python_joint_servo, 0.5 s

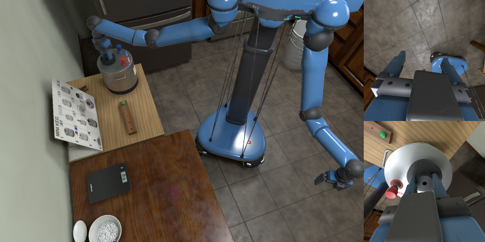R joints 84 62 46 0 -107 -72, 149 -864 257, 0 0 -100, -21 -98 0, 42. L joints 30 27 79 0 -106 -30, 526 471 85, 0 0 -100, 0 -100 0, 94. Torso joints 656. Base. Camera 1053 -87 1250, -50 -17 -85, -29 96 -3
right.servo_j([1.466, 1.077, 0.799, 0.004, -1.871, -1.253])
right.gripper.move(0.042)
left.servo_j([0.521, 0.476, 1.378, 0.000, -1.855, -0.521])
left.gripper.move(0.094)
torso.move(0.656)
base.move(0.000, 0.000, 0.000)

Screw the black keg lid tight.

right.servo_j([1.467, 1.073, 0.805, 0.007, -1.874, -0.125])
right.gripper.move(0.032)
left.servo_j([0.522, 0.476, 1.378, 0.000, -1.854, -0.522])
